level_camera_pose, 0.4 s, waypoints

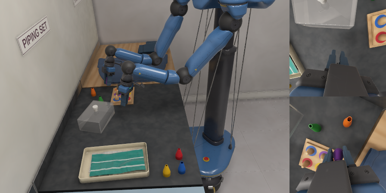R -309 802 1485, -22 96 -14, -55 0 83, 34. L -168 774 1181, -20 98 -1, 40 9 91, 16. Base. Camera 1692, -3 53 85, 100 6 0
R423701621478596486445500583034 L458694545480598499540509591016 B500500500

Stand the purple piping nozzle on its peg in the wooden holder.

R438701611477597489457500590029 L471694526491600498540505592016 B500501501
